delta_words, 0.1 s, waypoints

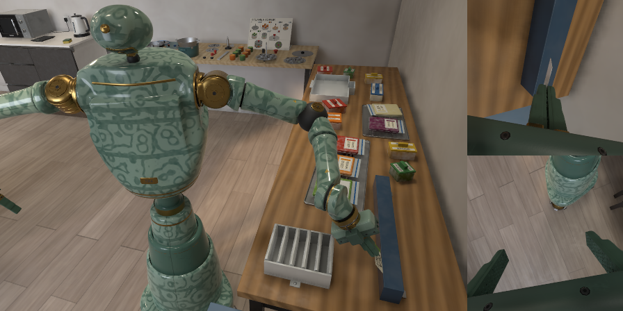R -725 608 713, 16 94 31, 89 0 -46, 110. L 340 714 574, 59 79 -19, 75 -62 -23, 0. Base. Camera 1702, -3 55 83, 100 6 0

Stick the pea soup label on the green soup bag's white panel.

R right 1 up 1 near 1 tipaway 0 L right 3 up 9 tipaway 2 tipleft 4 close 1 B500500500
